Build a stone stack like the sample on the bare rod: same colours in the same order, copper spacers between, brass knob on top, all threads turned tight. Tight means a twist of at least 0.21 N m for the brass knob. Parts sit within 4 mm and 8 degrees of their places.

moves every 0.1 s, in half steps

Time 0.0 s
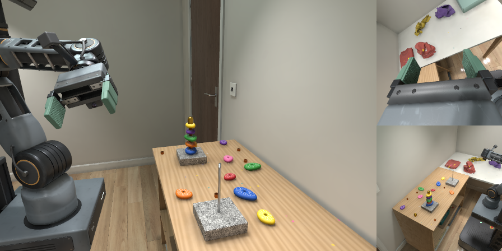C516 R451523351519549415403524492094e359501411

hold
B496500504
B487500516
B474499532
B462498549
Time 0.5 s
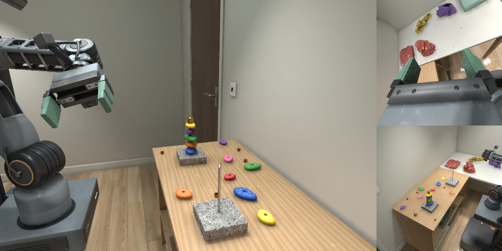C516 R447523354524549416404523487094e353501410

R498500501 B452497560
B445497567
R500500500 B441496571
B439496574
B441496572
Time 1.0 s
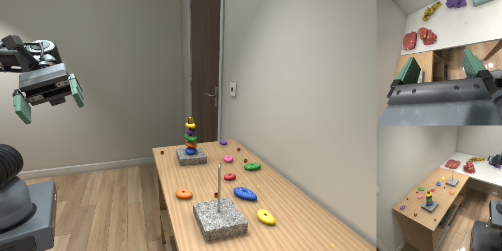C516 R429523365544549425410524463094e325501395

B447497563
B455497554
B465498541
B478499525
R503500501 B492500509
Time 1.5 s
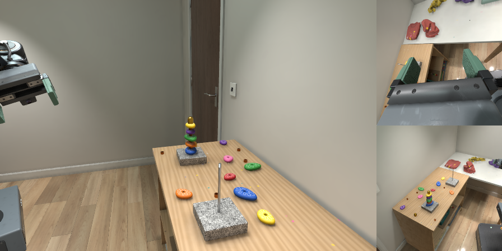C516 R416523368555549433417524450094e307501380

B506500508
R502500499 B519500517
B532500532
R502502503 B542501545
B552502555
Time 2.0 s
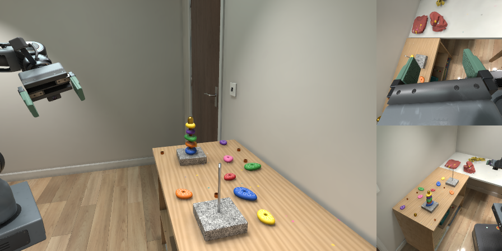C516 R427523385561549438422524442094e315502385

R502500503 B559503561
B564504564
B567504567
B568505566
B565504563
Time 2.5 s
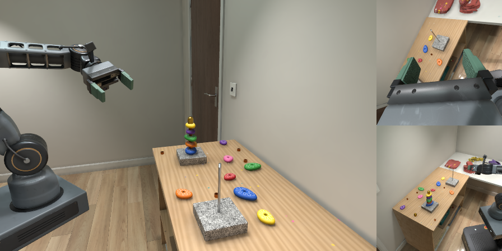C516 R448523431574549454437524426094e338501405

B561504559
B553503550
B545503542
R499500498 B533502530
B521501519
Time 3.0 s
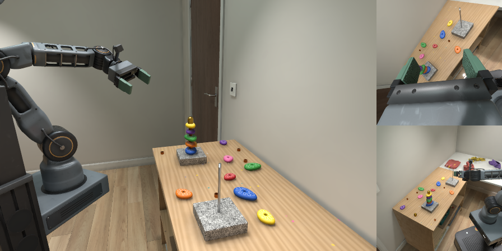C516 R456523466580549466450523417094e353501424

B509501506
R499500496 B503501496
B503501485
B506501474
R501500502 B510501462
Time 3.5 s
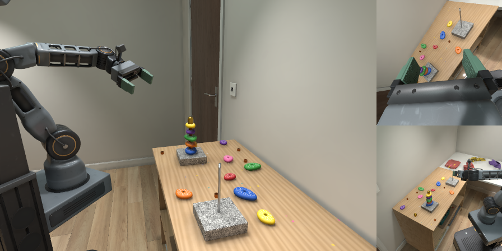C516 R459523464579549463447524419094e354501428

B512500452
R502500499 B514500442
B516500434
B518500428
R500500500 B520499421
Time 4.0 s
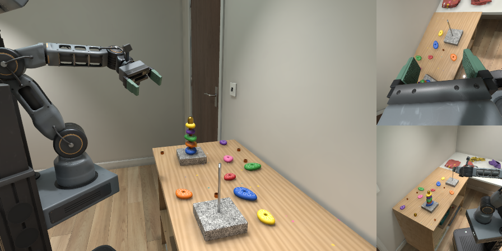C516 R467523452569549447431524432094e357501438

B521499415
B521499412
B522499411
B522499411
B521499412
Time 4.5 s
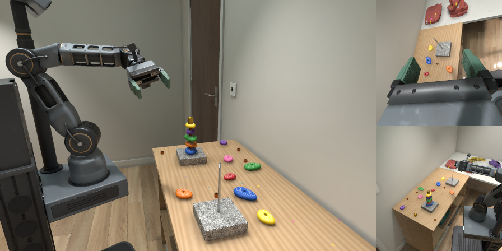C516 R474523433550549429414524455094e364502452

B520498415
B520499420
B518499428
B517499435
B514499443
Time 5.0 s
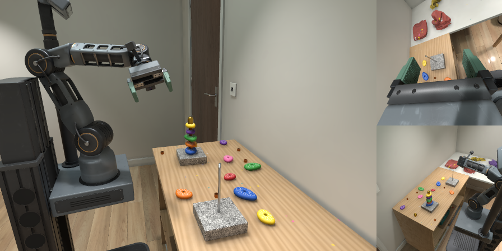C516 R474523416531549418405524479094e373502462

B512499454
R500500500 B509499464
B506500476
R501500502 B503500488
hold
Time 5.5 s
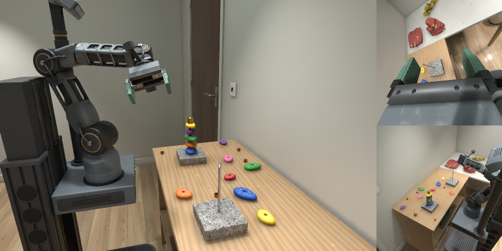C516 R473523409522549416404524488094e378501465

hold
R503502501500500500482 B500500500
R512516504501496504500
R528534510501492512500
R547554517497488517500
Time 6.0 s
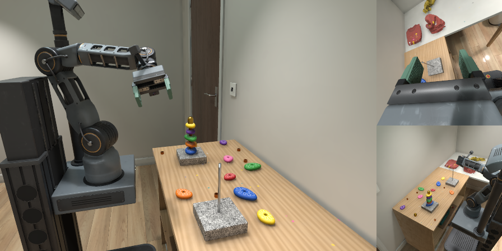C516 R477528411523550417403519485076e381500464

R562570521492484517500
R570580523488480515500
R571582525489478512500
R571580525491478511500
R571582525492476513500
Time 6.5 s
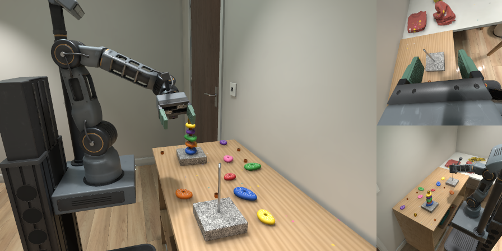C516 R493547416530546417405505469076e398495460

R573582526493476512500
R573582526494478509500
R573580526497478507500
R573582526500478507500
R573582526502478506500
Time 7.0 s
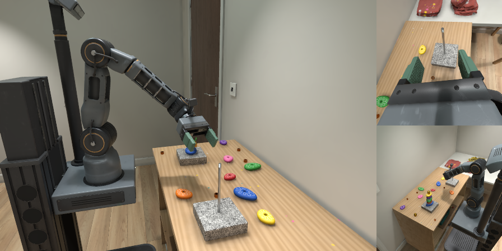C516 R514570424544547423414495449076e423494460

R573582526503478505500
R573582526507480503500
R573582526508480502500
R574582528509480499500
R571582527509482499500
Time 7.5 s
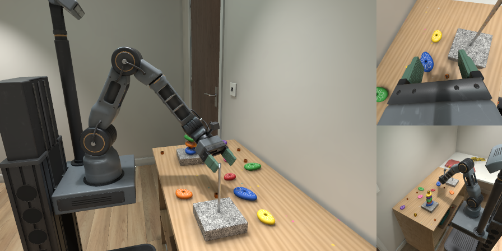C516 R532592431555552435425497434076e447501461

R571580527510484501500
R570576526510486501500
R555560519507490500500
R539544512503494501500
R522520507
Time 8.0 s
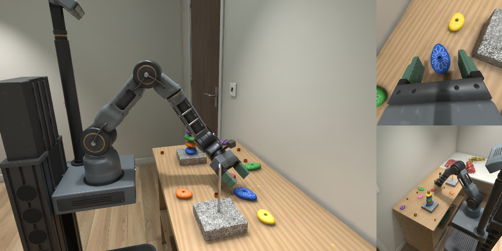C516 R546609436560556443431500428076e464513462

hold
R500498500
hold
hold
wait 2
R507512493
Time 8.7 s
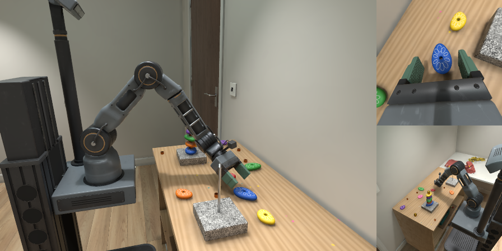C516 R547609436560556443431500428076e465513462

R513524484
R517536482
R516538485
R512532490
R508524490
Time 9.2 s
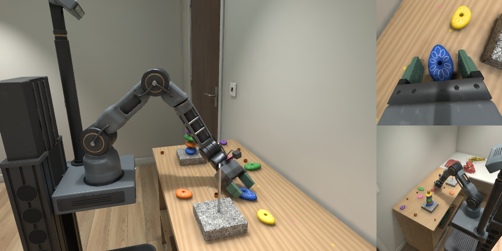C516 R550618432560556443431500428076e471519460

R504512495
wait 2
R498500501500500500460
R500500500500500500460
R500500500500500500460
hold
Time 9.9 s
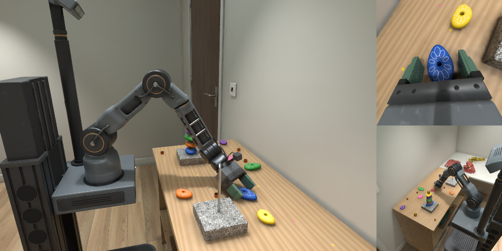C516 R551619432560556443431500428072e472521460

hold
R500500500500500500460
R500500500500500500460
R500500500500500500490
R500500500500500500490
R500500500500500500490
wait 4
R496480498501500497500
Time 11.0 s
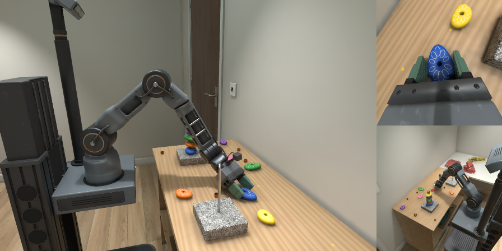C516 R550618432560556443431500428056e472521460

R488456493
R473426484497504499500
R457410478496508501500
R446406473497512502500
R439408469496514505500
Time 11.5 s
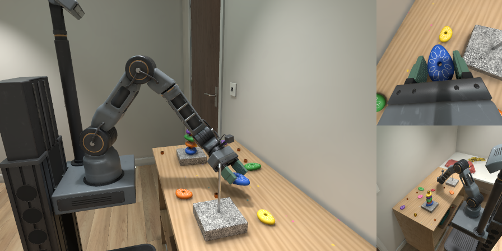C516 R541598427556555438427498432056e459508459

R436410465496516505500
R434412465498516504500
R431414464501516502500
R429416465503516501500
R429416465504516499500
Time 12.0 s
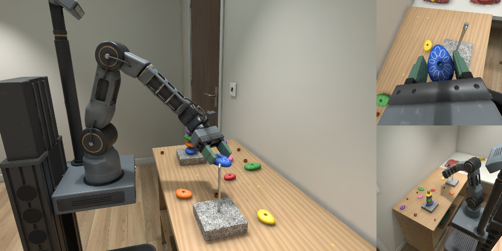C516 R523576418546556431418497442056e435497458

R434420465503516498500
R444434470502514496500
R460454479501510494500
R479476490
hold
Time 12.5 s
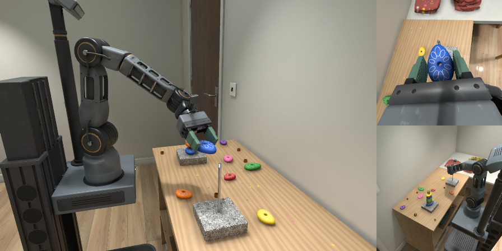C516 R513564413542556429414501449056e419494459

hold
hold
R500498500
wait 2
R511498483
R522498464
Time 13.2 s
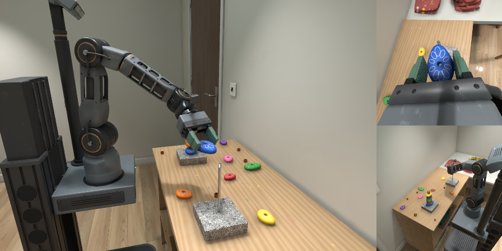C516 R513564412542556429414500449056e419494459

R533500445
R539502439
R534504446
R523508463498500501500
R513514480
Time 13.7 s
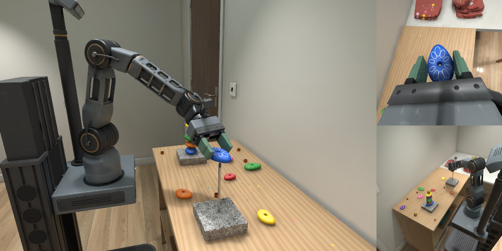C516 R521565399542556429414500450056e429495455

R506522491
R503530498
R500538500
R498560501
R500584500
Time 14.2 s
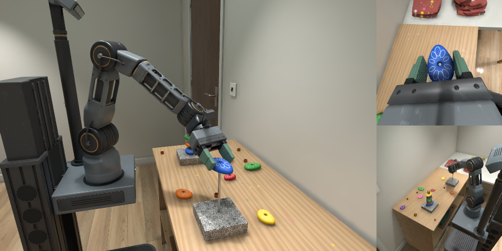C516 R522575397542556428414500449056e435497453

R502600499
R501600502
R501600502
R501594502
R500572500
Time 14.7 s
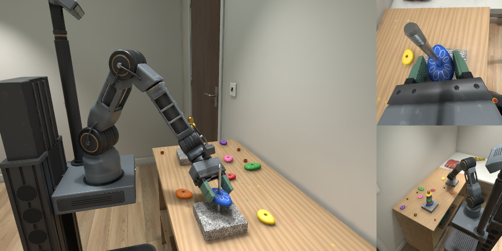C516 R522598397542556428414500449056e452505448

R500548500
R501530502
R501520502
R500510500
hold
